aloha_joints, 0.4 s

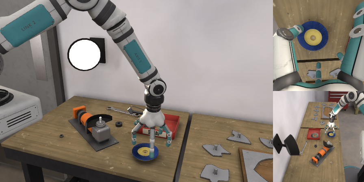R joints 38 51 96 7 33 -1, 501 -326 940, 4 6 -100, 72 -69 -2, 132, tips 0 -74 147, 112 -36 129, 43 60 147, -43 60 147, -113 -37 129. Torso joints 852. Base. Camera -222 -682 1480, 80 47 -37, 51 -86 0
[0.669, 0.889, 1.684, 0.127, 0.581, -0.014, 0.83, 0.000, -0.074, 0.147, 0.112, -0.036, 0.129, 0.043, 0.060, 0.147, -0.043, 0.060, 0.147, -0.113, -0.037, 0.129, 0.852, 0.000, 0.000, 0.000]

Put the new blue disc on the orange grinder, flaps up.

[0.715, 0.886, 1.738, 0.116, 0.537, -0.071, 0.84, 0.000, -0.073, 0.146, 0.112, -0.036, 0.129, 0.043, 0.060, 0.147, -0.043, 0.060, 0.147, -0.112, -0.036, 0.130, 0.852, 0.000, 0.000, 0.000]
